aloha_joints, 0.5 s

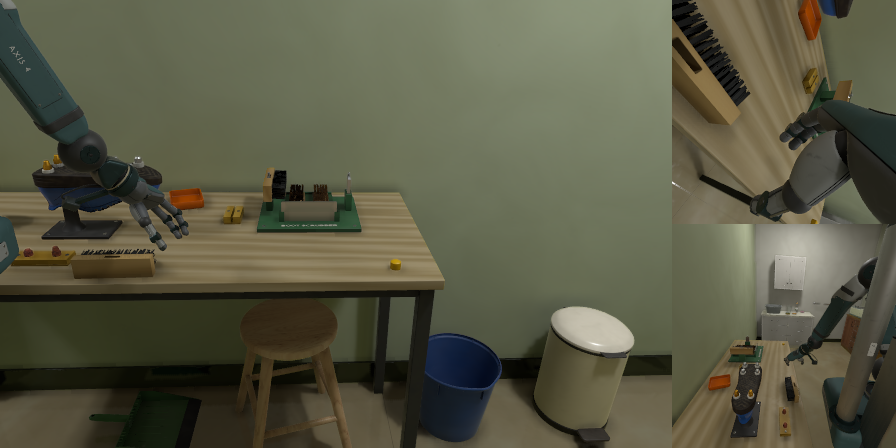R joints -51 17 139 -16 -54, 349 331 96, 53 -11 -84, -4 99 -16, 71, tips 15 4 124, 21 90 126, 4 90 126. Torso joints 588. Base. Camera 784 -500 522, -11 91 -40, 99 13 2
[-0.895, 0.294, 2.428, -0.282, -0.944, 0.74, 0.015, 0.004, 0.124, 0.021, 0.090, 0.126, 0.004, 0.090, 0.126, 0.588, 0.000, 0.000, 0.000]

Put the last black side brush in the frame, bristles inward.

[-0.893, 0.296, 2.426, -0.282, -0.944, 0.75, 0.015, 0.003, 0.124, 0.021, 0.090, 0.126, 0.004, 0.090, 0.126, 0.588, -0.115, -0.001, 0.023]
